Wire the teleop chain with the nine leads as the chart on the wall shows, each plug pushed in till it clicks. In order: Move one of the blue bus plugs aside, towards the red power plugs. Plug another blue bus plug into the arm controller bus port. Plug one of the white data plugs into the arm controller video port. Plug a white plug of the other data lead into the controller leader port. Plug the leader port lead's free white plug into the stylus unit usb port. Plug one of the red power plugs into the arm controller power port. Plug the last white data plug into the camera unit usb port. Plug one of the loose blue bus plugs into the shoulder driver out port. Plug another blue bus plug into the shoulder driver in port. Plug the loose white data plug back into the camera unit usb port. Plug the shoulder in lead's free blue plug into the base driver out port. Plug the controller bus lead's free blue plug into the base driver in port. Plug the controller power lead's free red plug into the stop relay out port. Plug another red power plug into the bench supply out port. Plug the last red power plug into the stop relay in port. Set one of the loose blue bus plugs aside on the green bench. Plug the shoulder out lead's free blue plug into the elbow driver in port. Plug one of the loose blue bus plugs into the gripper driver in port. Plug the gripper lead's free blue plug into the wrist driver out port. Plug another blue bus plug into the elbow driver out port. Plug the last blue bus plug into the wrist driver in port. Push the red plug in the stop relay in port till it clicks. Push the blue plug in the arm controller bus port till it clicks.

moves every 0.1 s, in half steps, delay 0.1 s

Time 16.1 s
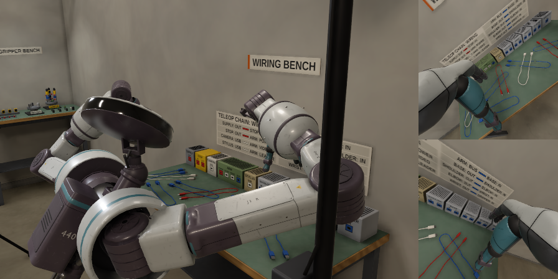C516 R560614575500600500587500549119t521486652i530630654m506630655e568588454 L434613654500600500412501452119t521514652i530370654m506370654e326634636

hold
R500496500 L500498500
R500490500e503510508 L500490500e505498504
R500480500e505516514 L499480498e513494508
R498472501e505510514 L499470498e513486508
R499464498e501496512 L500464500e510478508
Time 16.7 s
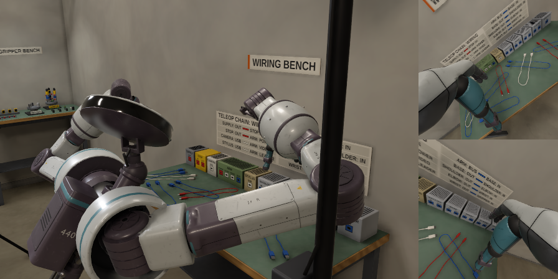C516 R560612575500600500587500549119t521486652i530630654m506630655e569590455 L434611654501600500412501452119t521514652i530370654m506370654e327633637

R499452498e498486511 L500454500e510466508
R499448498e496482512 L497448499e511462509
R498440501e496476515 L500440500502500499500e515458512
R498448501499500498500e496474512 L501446502e511460509
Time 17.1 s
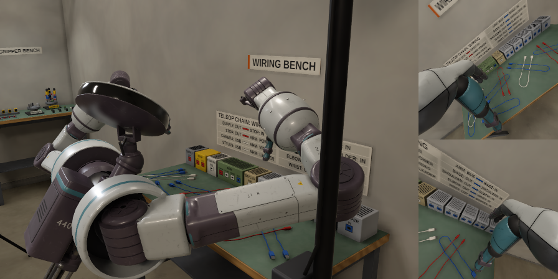C516 R559602575500600501587500549119t521486652i530630654m506630655e569587457 L434602654501600500412501452119t521514652i530370654m506370654e330627639

R501454502e497474509 L500454500e509462506
R500458500e496474505 L499458498e505462504
R500456500e496472505 L500458500e505462504
R499460498e496474505 L500460500e504462502
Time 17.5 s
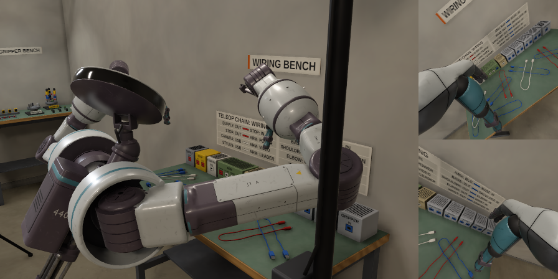C516 R559592575500600500587500549119t521486652i530630654m506630655e568582459 L434592654501600501412501452119t521514652i530370654m506370654e332619640

R500456500e495470503 L500456500e504460502
R498452501e495466503 L500452500e504456502
R498450501502500499500e493464504 L500450500e504456502
R500450500e492462503 L499450498e504456502
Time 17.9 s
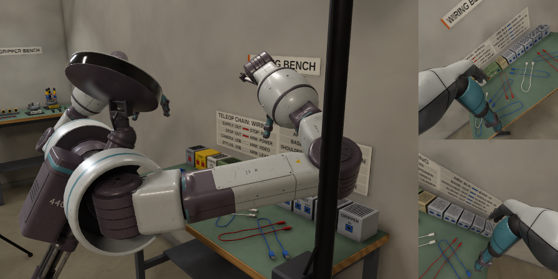C516 R559583575500600500587500549119t521486652i530630654m506630655e567576461 L434583654501600501412501452119t521514652i530370654m506370654e333611641

R500450500e492460503 L499450498e501454502
R499448498e492460503 L498450501e500454500
R499450498e491460504 L498450501e500454500
R500448500e489458502 L500450500e499454498
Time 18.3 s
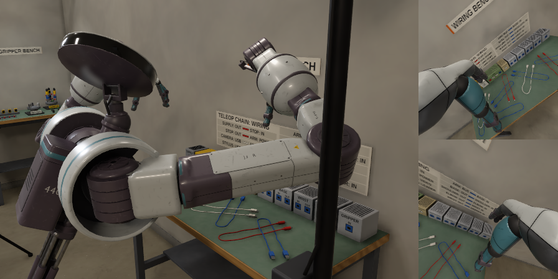C516 R559572575501600501587499549119t521486652i530630654m506630655e565568461 L434572654501600501412501452119t521514652i530370654m506370654e333601641

R500448500e488456501 L499450498502500499500e499452498
R499450498e487456499 L499450498e496454498
R497450499e486458500 L499450498e496452498
R497452499e483458500 L499452498e496452498
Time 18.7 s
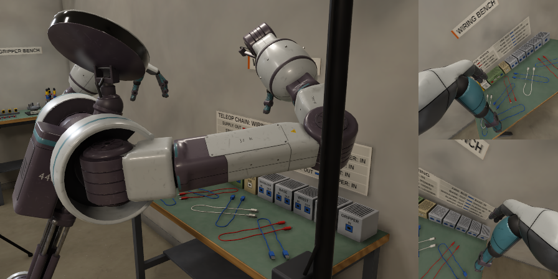C516 R559561575501600501587499549119t521486652i530630654m506630655e563559461 L434562654502600501412502452119t521514652i530370654m506370654e333591641

R500450500e482456498 L500452500e495450496
R500456500e479460497 L500454500e492450496
R500456500e477462499 L500454500e491450494
R500462500e474466498 L500458500e489452495
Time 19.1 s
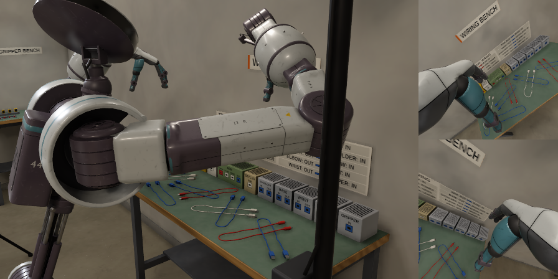C516 R559551575501600501587499549119t521486652i530630654m506630655e559550461 L434552654502600501412502452119t521514652i530370654m506370654e332581641

R503472501e473472496 L501468502e488456493
R503484501e473482496 L501480502498500501500e488464493
R504494502498500501500e479498502 L504488502
R504506502e490514510 L504498502e502492499
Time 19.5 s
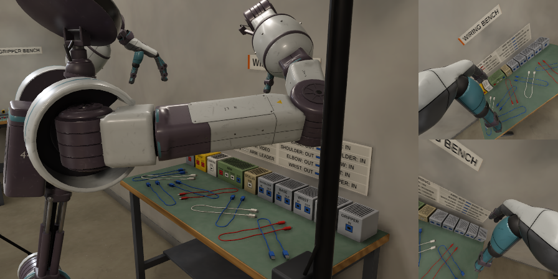C516 R559545575500600501587499549119t521486652i530630654m506630655e554544460 L434545654501600501412501452119t521514652i530370654m506370654e330571639

R504512502 L504504502500500500500e506506501
Le506504501
hold
hold
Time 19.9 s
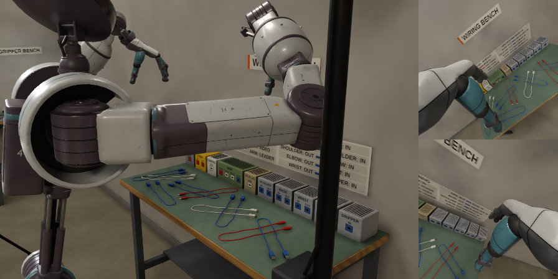C516 R560547575499600500587501549119t521486652i530630654m506630655e552547461 L435546654500600500412500452119t521514652i530370654m506370654e330570639

hold
B500501500
B501505501
B502509503
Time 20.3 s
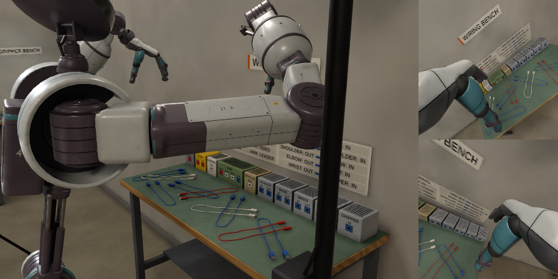C516 R560546575500600500587500549119t521486652i530630654m506630655e552546461 L434545654501600500412501452119t521514652i530370654m506370654e330570639

B504514504
B505517505
B506521505
B506525506
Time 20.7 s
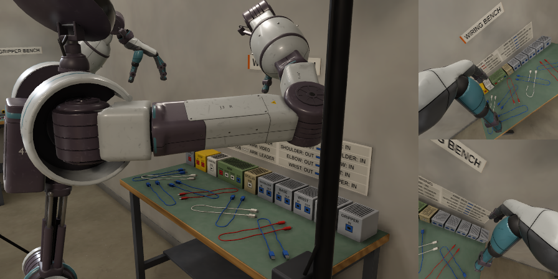C516 R558546581500600500587500550119t521486652i530630654m506630655e551546468 L432545659501600501413501451119t521514652i530370654m506370654e327570643

B507529507
B508531508
R498498504 B508533509
B509536510
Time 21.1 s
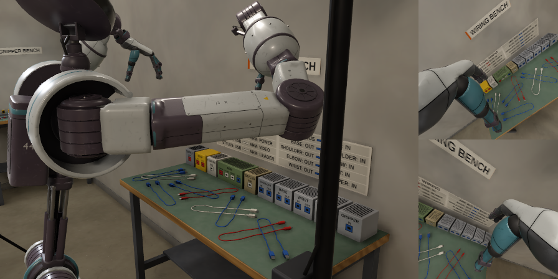C516 R553546595500600500586500551119t521486652i530630654m506630655e549546482 L425545671501600501414501449119t521514652i530370654m506370654e321570653

B509538510
B510539511
B510540511
B510541511
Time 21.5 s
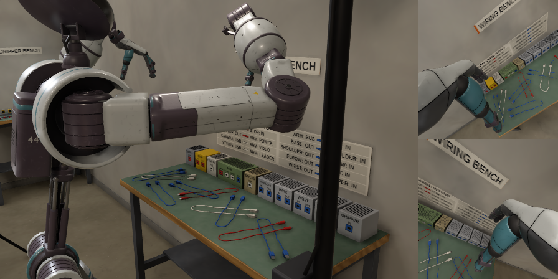C516 R546546615500600500584500554119t521486652i530630654m506630655e544546501 L416545687501600500415501447119t521514652i530370654m506370654e312570666

B510541510
B510541511
B510540511
B510539510
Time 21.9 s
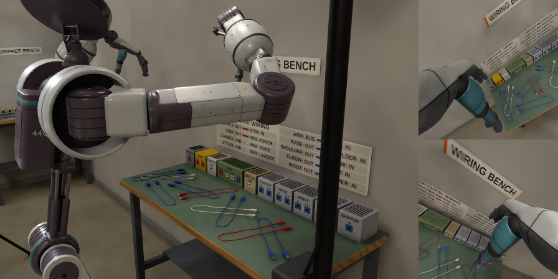C516 R537546636500600500583500556119t521486652i530630654m506630655e539546522 L405545704501600500417501444119t521514652i530370654m506370654e302570679

B510537509
B509535509
B508532509
B507530508
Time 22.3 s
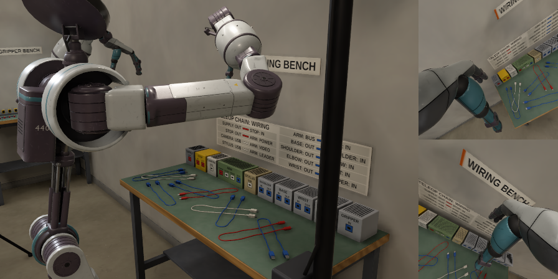C516 R529546655500600500581500559119t521486652i530630654m506630655e534546541 L395545719501600500418501442119t521514652i530370654m506370654e293570692

B507527507
B506523506
B505519505
B504515504
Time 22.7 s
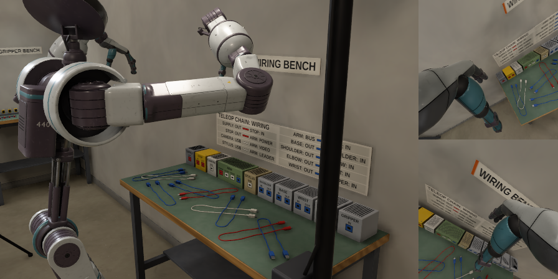C516 R522546669500600500580500560119t521486652i530630654m506630655e530546555 L387545730501600500420501440119t521514652i530370654m506370654e286570701

L502498496 B503512503
B502507502
hold
hold
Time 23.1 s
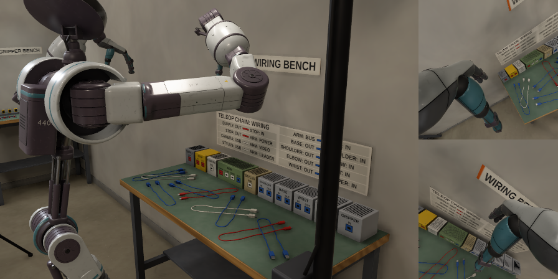C516 R519546675500600500579500561119t521486652i530630654m506630655e528546561 L383545735501600500420501440119t521514652i530370654m506370654e283570705

hold
hold
hold
hold
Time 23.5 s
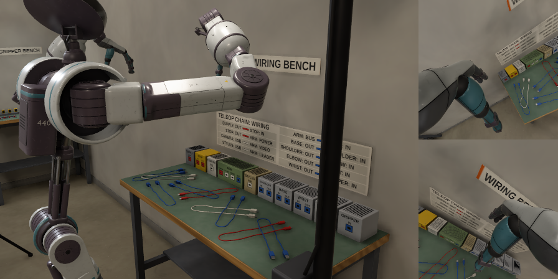C516 R519546674500600500579500561119t521486652i530630654m506630655e528546561 L384545734501600501420501440119t521514652i530370654m506370654e283570704

hold
Ri499500500m500492500
Ri496500500m500468494
Ri493500499m501439471
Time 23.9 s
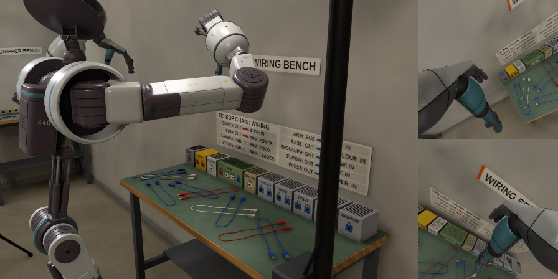C516 R519546675500600500579500561119t521486652i530630654m506628654e528546561 L383545735501600500420501440119t521514652i530370654m506370654e283570704

Ri493500499m502437446
Rm502462453
hold
Rm501497491
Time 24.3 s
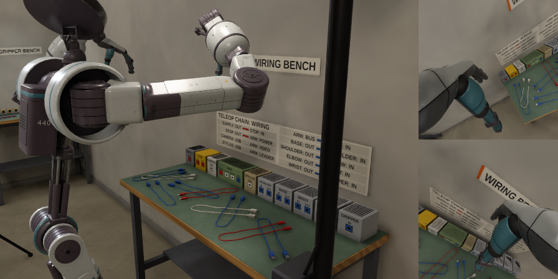C516 R519546675500600500579500561086t521486652i522629653m508557605e528546561 L384545735501600500420501440119t521514652i530370654m506370654e283570704

Rm501499493
hold
Rm500500497
R500502500500498500500t500502501i500491502
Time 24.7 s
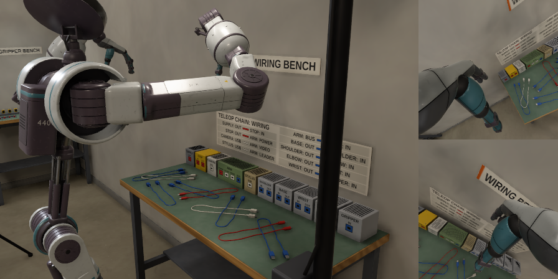C516 R519546675500600500579500561085t521486652i522629653m509555594e528546561 L384545735501600500420501440119t521514652i530370654m506370654e283570704

R501514497499492498500t500505501i500488502e505490482
R503526493497486495500t500508501i500486501e509484467
R503536491496482493500t500511501i500489500e509494467
R500548493496480491500t500512501i500490500e509516470
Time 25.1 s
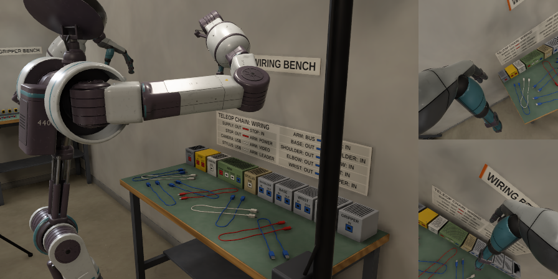C516 R519549674502600499576499565075t521490653i522617655m508555593e529544558 L383545735501600500420501440119t521514652i530370654m506370654e283570704

R497556492502480482500i500490500
R494562492508480473500t500505498i500489500
R495570489514476467500t500506499i500489500
R493578486516472463500t500508500i500489500e509574431
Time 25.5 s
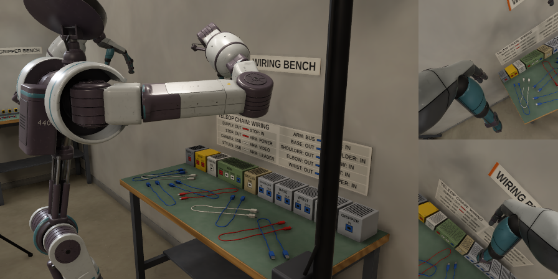C516 R520559673514599501566490575055t522503654i522603654m508555593e531550551 L384545735501600500420501440119t521514652i530370654m506370654e283570704

R495588482517466462500t500510500i501489500
R495596482517460464500t500511500i501489500
R498606482514454467500t500511500i501489500
R498610482509450467500t500511500i500496500e493566389
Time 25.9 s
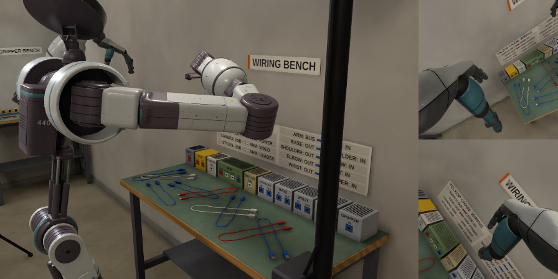C516 R519576671538591518541466585037t522514653i522589655m508554593e533565535 L383545735501600500420501440119t521514652i530370654m506370654e283570704

R499614481506448469500t500511500i500496500e489554391
R499614481505446472500t500511500e485544399
R499616481504446473500t500502500i500499500e483536410
R502612482502448474500t500502499i501495499m500500499e486520425
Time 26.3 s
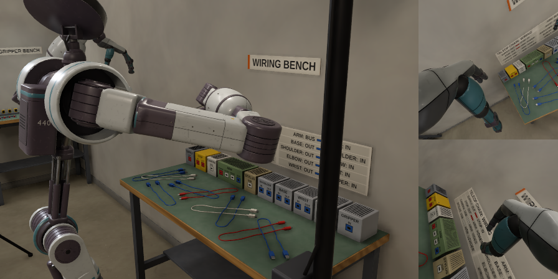C516 R519598668547580538501457590021t522527653i523583655m508554593e531576515 L384545735501600500420501440119t521514652i530370654m506370654e283571704

R506608484498448475500t500501500i500499500m500500499
R505604487496450476500t500504500m500499500
R507592488495452479500m500500501
R505588489494456480500t500501500i500499500
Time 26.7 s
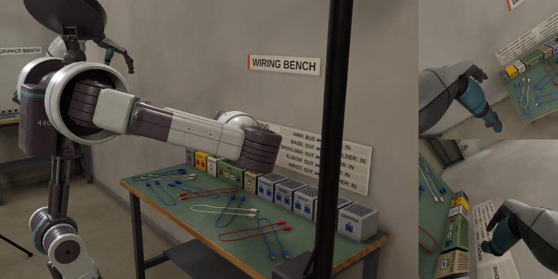C516 R519619665545571554461461584017t522530653i523581655m508554592e529578503 L384545735501600501420501440119t521514652i530370654m506370654e283571705

R508580490492458481500t500504499i501495499m500500498
R506574491490460482500t500501500i500501500m500501500
R507564493489464483500t500502500i499500500m500501500
R506558494487468485500i499503501m500500501
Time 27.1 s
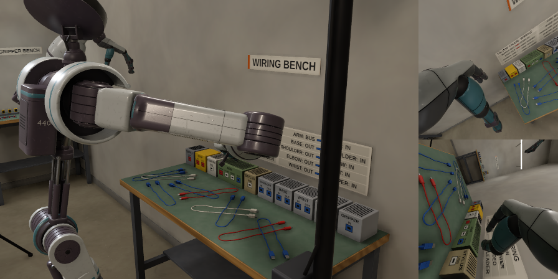C516 R519636664538567564433472569013t522533653i524579654m509554592e532566506 L384545735501600501420501440119t521514652i530370654m506370654e283570705

R507552496484470487500
R507548496481472486500
R508546497481474486500e502422585
R508548497482476488500
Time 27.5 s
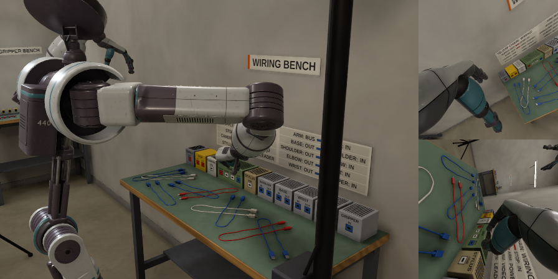C516 R519647662531569566417486554014t522534653i523582655m509554593e534550519 L384545735501600501420501440119t521514652i530370654m506370654e283570705

R507550496488476489500
R504550495492478491500
R504546495497480492500
R505532497502484496500
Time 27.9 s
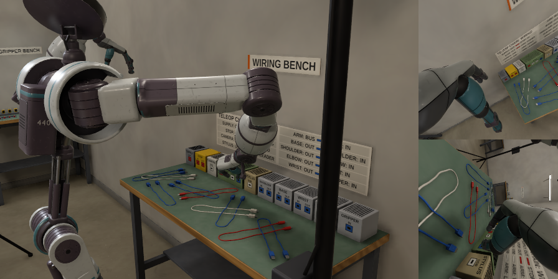C516 R520658661525572565408497540014t522534653i523582655m509554593e534544532 L383545735501600500420501440119t521514652i530370654m506370654e282570704

R501520497502490499500
hold
hold
hold
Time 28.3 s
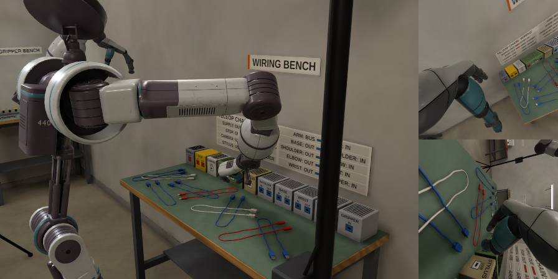C516 R520662661521571568405498532014t522534653i523582655m509554593e534547534 L384545735501600501420501440119t521514652i530370654m506370654e283570704

R498520497500502500500
R496542493500504500500
R493556490
R494552492500504500500
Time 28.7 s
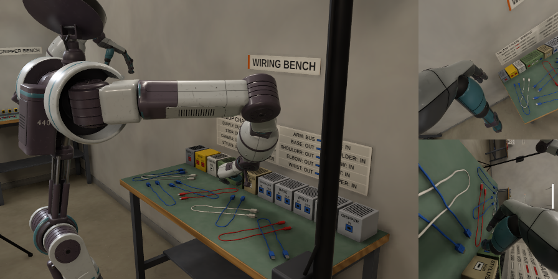C516 R519666660522571567406498533014t522534653i523582655m509554593e534550534 L383545735501600500420501440119t521514652i530370654m506370654e282570704

R497544495
R499536498
R500520500
R500508500
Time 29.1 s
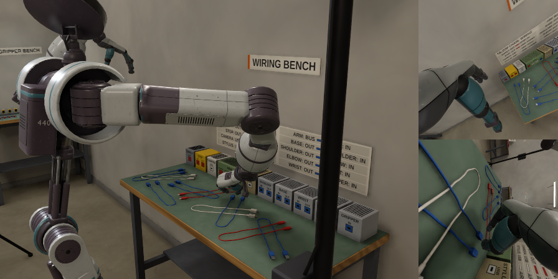C516 R519676659523571567406498535014t522534653i523582655m509554593e534558533 L384545735501600501420501440119t521514652i530370654m506370654e283570704

hold
R500500500
R500502500t499501500i500498499
R499508498500504500500i501497499
R499512498500508500500t500505499i501494499m500500498
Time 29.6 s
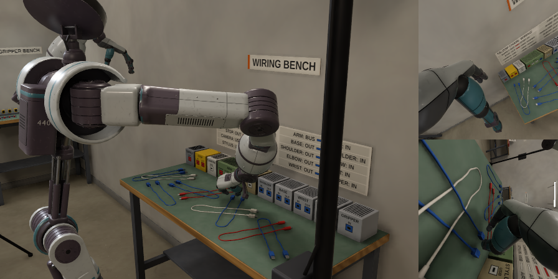C516 R519677659523571567406498535013t522534653i523581655m509554593e533560533 L384545735501600501420501440119t521514652i530370654m506370654e283570704

R498516497t500499500i500502500m499500500
R499514498t500503500i500499500m500500499
R499514498t500499501i499502501m500500501
R498512501t500501500i500499500
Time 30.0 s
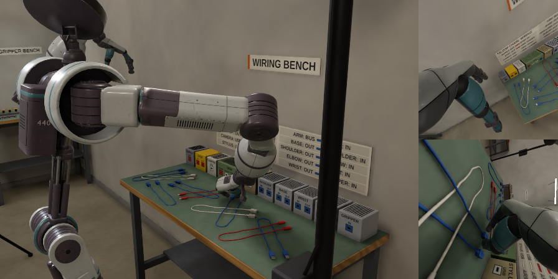C516 R519680659526571566408498538011t521536653i524579654m508554592e533563532 L384545735501600500420501440119t521514652i530370654m506370654e283570704

R500510500t500499500i500501500
R500506500
hold
R500504500499502498500
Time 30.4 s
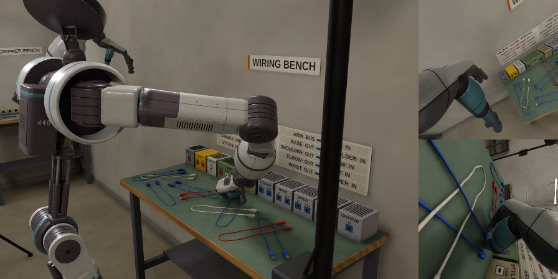C516 R518681659526571566408498538010t521536653i523580654m508554593e533564532 L383545735501600501420501440119t521514652i530370654m506370654e282570704

Ri500501501
Rt500503500i500499500
Rt500501500i500501500
Ri500501500
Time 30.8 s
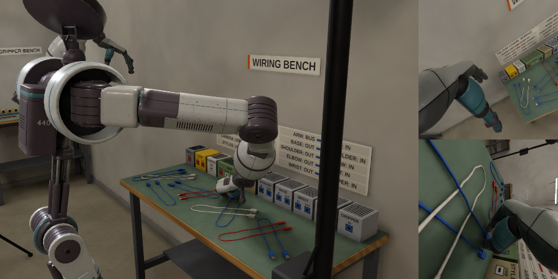C516 R518681659527571566408499539009t521537653i523579655m508554593e533565532 L383545735501600500420501440119t521514652i530370654m506370654e282570704

Rt500501500i500499500
R502502499t500504500i500497500
R503500501
Rt500504500i501496500
Rt500504500i501496500
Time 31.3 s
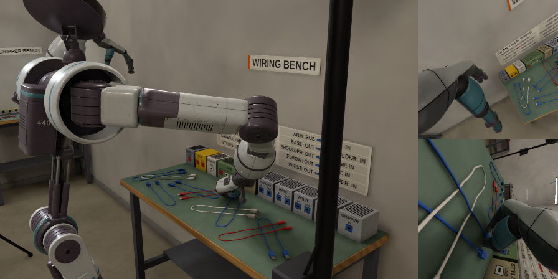C516 R519681659527571566408499539005t522540653i523578655m508554593e533564532 L383545735501600500420501440119t521514652i530370654m506370654e282570704

Ri501496500
R500502500t500499500i500499500
Rt500504498i500495498m500500499
Rt501509497i502490497m500499496
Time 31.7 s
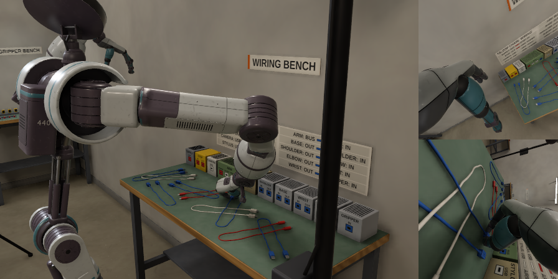C516 R519681659527571565408499539003t522542653i524576655m508554593e533564532 L383545735501600501420501440119t521514652i530370654m506370654e282570704

R500496500t501513496i502486496
R500490500i502487496m500500496
R500482500t501510497i501490497m500500496
R500476500t501506499i501495499m500500496
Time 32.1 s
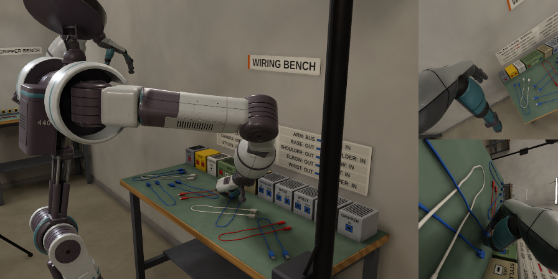C516 R519680659527571565408499539001t521543652i524574654m508554588e533564532 L384545735501600500420501440119t521514652i530370654m506370654e283570704

R500472500t501504499i501496499m500500496
R500474500m500500496
R500480500m500500496
R501484502m500501497
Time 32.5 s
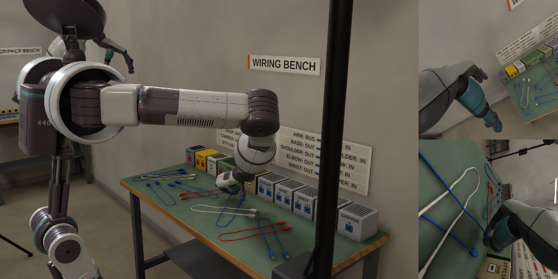C516 R519674659527571565408499539001t522543653i524575655m509554583e534559531 L383545735501600501420501440119t521514652i530370654m506370654e283570704

R500492500
hold
hold
hold
R482498495500498500500
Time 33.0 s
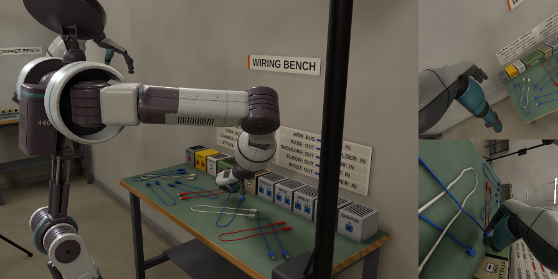C516 R519673659527571565408499539002t522543653i524575655m509555581e534557531 L384545735501600500420501440119t521514652i530370654m506370654e282570704

R463496489501494502500
R443490480501486502500
R431486477500478500500
R420478475500468500500m500501499
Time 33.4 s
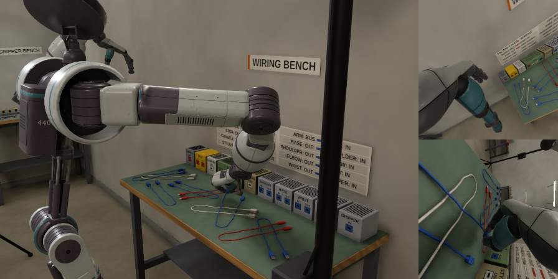C516 R512672656523571567406498535002t522543653i524575655m509555581e534557529 L384545735501600500420501440119t521514652i530370654m506370654e283570704

R410478471498460501500t501507498i501493498
R409480465498456501500t501508498i501492497m500500499
R411484458498452501500t501510497i501491497m500500499
R418492450498446501500t501511497i501490497e499480523
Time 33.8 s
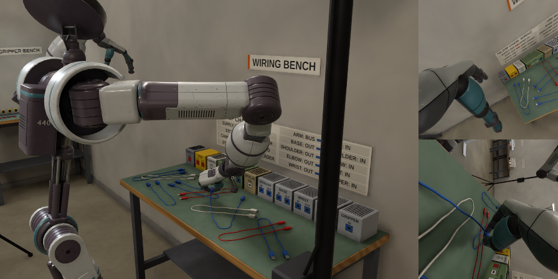C516 R494668650506570571401499510002t522543653i524575655m509556580e534549532 L383545735501600501420501440119t521514652i530370654m506370654e282570704

R425500442498440501500t502512496i502488496e500502510
R435514433497438502500e501526502
R447520432497438502500e500538500
R458528439497444502500e500548500
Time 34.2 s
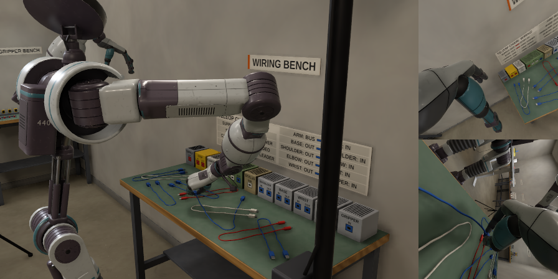C516 R477667638479570568404499471001t522544652i524575654m509556579e534548534 L383545735501600500420501440119t521514652i530370654m506370654e283570704

R466534450498452501500e497554502
R479536469498468501500e497554502
R491530487498482501500e496548501
R498520497497492499500e497530502
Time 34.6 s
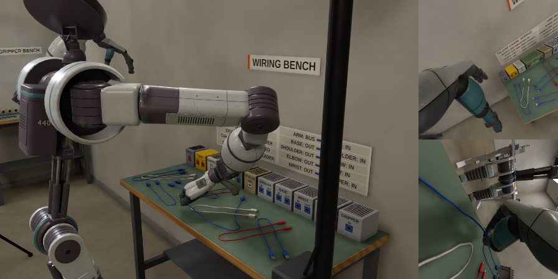C516 R470673627457570557419498442001t522544652i524574654m509556579e534559533 L384545735501600501420501440119t521514652i530370654m506370654e283570704

R499508498t501507499i501492498m500500499
Rt501504500i500496499
Rt501504499m501500500
Rm500500501
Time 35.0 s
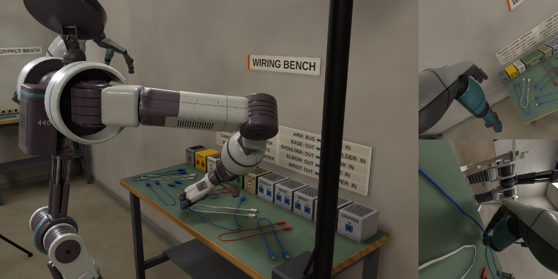C516 R469676627456571555421498439002t522543653i524575655m509556578e533563533 L384545735501600501420501440119t521514652i530370654m506370654e283570704

hold
R501504502
R501508502
R500512500
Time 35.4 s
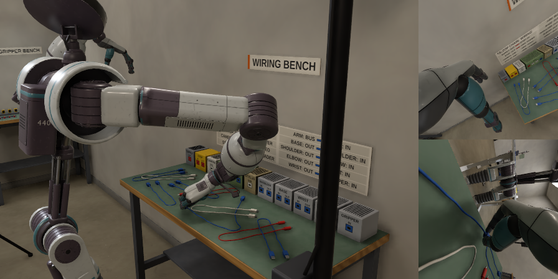C516 R469676627456571555421498439002t522543653i524575655m509556579e533563533 L384545735501600501420501440119t521514652i530370654m506370654e283570704

R500512500
R500512500502500499500
R500512500
R500510500
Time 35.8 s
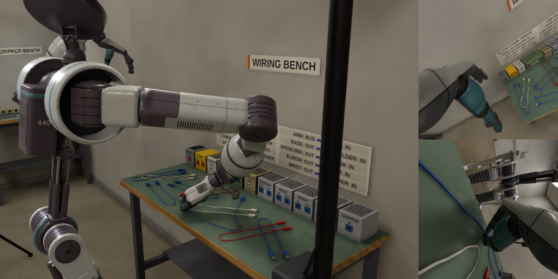C516 R469678627456571555421498439002t522543653i524575655m509556579e533564534 L384545735501600500420501440119t521514652i530370654m506370654e283570704

R500506500
R500502500
hold
hold
hold
